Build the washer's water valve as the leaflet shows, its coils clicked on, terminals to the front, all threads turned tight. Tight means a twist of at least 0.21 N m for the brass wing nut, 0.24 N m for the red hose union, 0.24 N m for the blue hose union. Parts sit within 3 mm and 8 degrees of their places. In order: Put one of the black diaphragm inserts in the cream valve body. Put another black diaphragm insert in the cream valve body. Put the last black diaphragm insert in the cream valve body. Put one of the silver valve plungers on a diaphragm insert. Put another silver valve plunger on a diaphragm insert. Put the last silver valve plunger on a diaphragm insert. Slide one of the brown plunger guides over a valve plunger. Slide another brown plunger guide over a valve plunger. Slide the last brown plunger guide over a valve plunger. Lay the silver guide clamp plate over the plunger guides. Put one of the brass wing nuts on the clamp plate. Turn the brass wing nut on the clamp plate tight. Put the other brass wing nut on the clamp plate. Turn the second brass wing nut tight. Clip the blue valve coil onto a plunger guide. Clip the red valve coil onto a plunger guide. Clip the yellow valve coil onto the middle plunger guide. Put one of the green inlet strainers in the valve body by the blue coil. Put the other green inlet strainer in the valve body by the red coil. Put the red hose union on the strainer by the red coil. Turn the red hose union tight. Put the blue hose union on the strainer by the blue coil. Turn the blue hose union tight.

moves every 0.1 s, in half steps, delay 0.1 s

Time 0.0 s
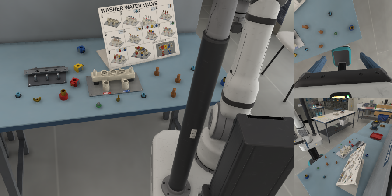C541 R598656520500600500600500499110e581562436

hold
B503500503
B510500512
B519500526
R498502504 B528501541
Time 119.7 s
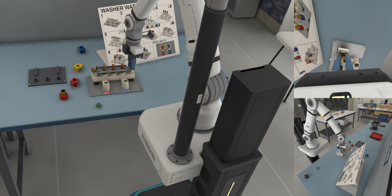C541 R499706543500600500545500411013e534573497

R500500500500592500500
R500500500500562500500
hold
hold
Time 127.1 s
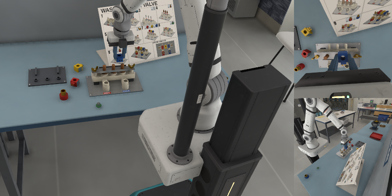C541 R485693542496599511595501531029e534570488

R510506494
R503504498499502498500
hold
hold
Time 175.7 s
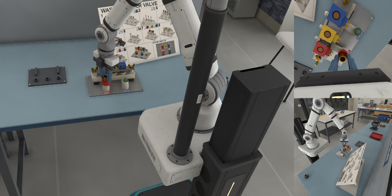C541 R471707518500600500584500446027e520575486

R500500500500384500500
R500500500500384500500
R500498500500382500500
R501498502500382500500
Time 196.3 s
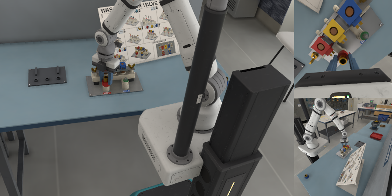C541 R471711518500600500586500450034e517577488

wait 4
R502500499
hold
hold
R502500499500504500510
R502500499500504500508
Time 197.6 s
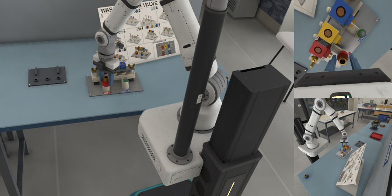C541 R471711518500600500583500444042e517577488

R500494500
R500486500
R500470500
R500454500
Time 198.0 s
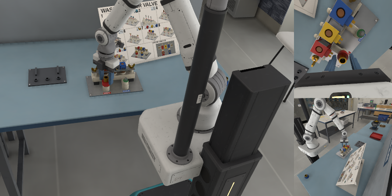C541 R471710518500600500583500444042e518577487

R508446502
R526450505
R558460511500498500497
R593468518500494500500
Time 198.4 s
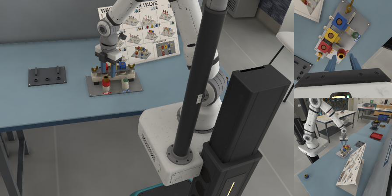C541 R475699519500600500583500444042e525572484

R619476521500492500500
R631484523500492500500
R635494525499490498500
R638498526501488497500
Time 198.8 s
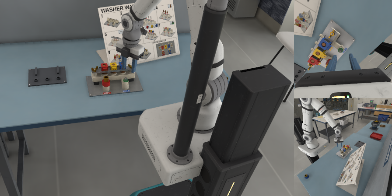C541 R499695524499600500586501449039e540565481

R636502527501486497500
R635504525502484499500
R635506525501484497500
R637508524501484497500
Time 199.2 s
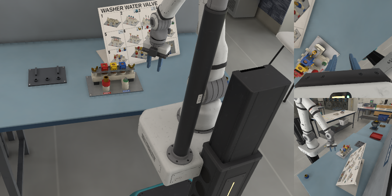C541 R527695529499600500591501458039e553562479

R636510527501484497500
R636512527501484497500
R636514527501484497500
R635514525501484497500
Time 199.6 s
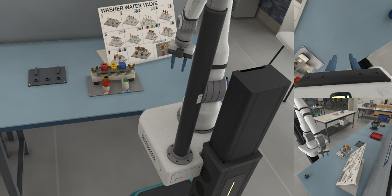C541 R555697534499600500595501468039e562562480

R636516527501484497500
R636518527501484497500
R635520530501486497500
R634522528501486497500
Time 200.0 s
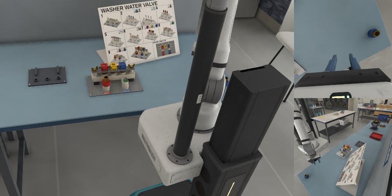C541 R583701539499600500598501479039e571564487

R631526526501486497500
R620528523501488497500
R596526519501490497500
R565522514501492497500
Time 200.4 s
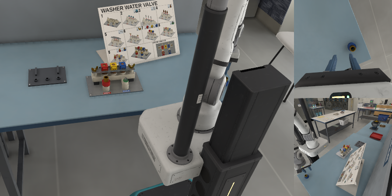C541 R608706544499600500599501488039e584569496

R537518510501494497500
R518514506499496498500
R508508502
hold
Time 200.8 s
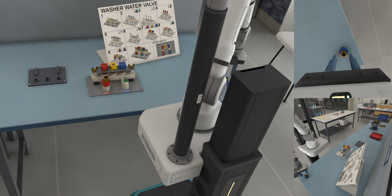C541 R616709545500600500600500492039e590573501

hold
R500500500
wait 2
R500512500
R502524499
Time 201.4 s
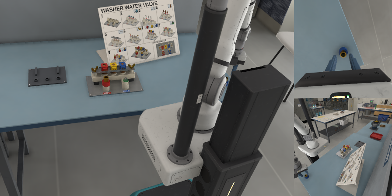C541 R616710545500600500600500492039e590573501

R502532499
R500532500
R500524500
R500516500
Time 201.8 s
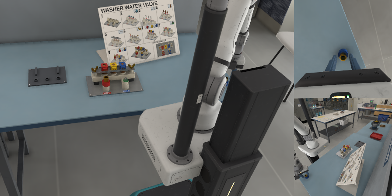C541 R616716545500600500600500492039e593576505

hold
hold
hold
R500500500500500500461
hold
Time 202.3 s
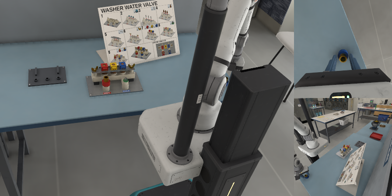C541 R616718545500600500600500492039e593577506

hold
hold
hold
hold
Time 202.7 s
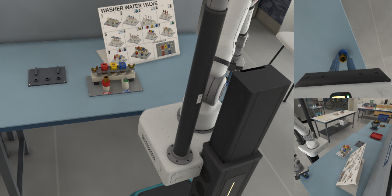C541 R616718545500600500600500492021e593577506

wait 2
R500494500
R497486499500498500500
R482478497502486499500
R458474493500468500500
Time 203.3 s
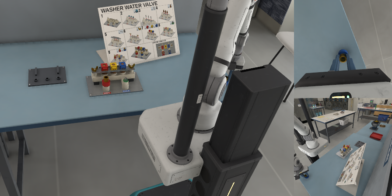C541 R615715545500600500600500495020e592575505

R422470487500440500500
R390466481500414500500
R370468476500396500500
R362470474500388500500
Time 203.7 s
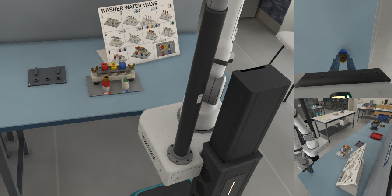C541 R594709542501600500587499549021e579569498

R361474475498386501500
R361476475498386501500
R361478475499386503500
R361480475499386503500
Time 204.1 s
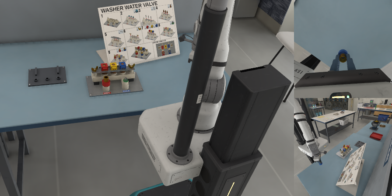C541 R565704537501600500525500597021e565564489

R358482474499386503500
R358482474498386501500
R359484476498386501500
R357486477499384503500
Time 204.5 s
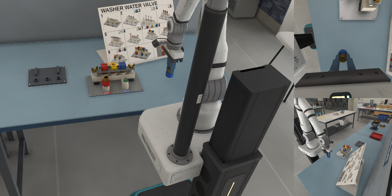C541 R540700532501600500455500590021e557563485

R357488477499386503500
R357490477499386503500
R364494477498386501500
R377500479498386501500
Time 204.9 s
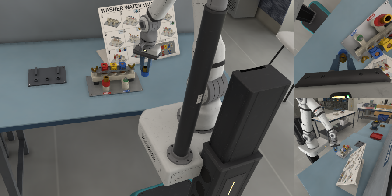C541 R511698528501600501404501529021e547564483

R406506485499390503500
R438508491499400503500
R467508496499424503500
R485508498500452500500
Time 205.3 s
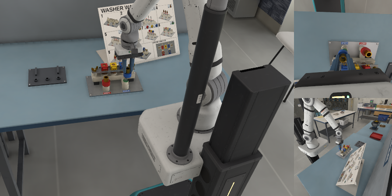C541 R493699525500600500412500452020e536568484

R495506499500476500500
hold
hold
hold
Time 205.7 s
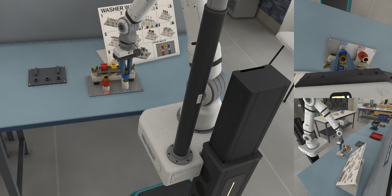C541 R493700525500600500418500443020e535568485

R500500500
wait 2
R502502499
R502506499
R502508499
R500512500
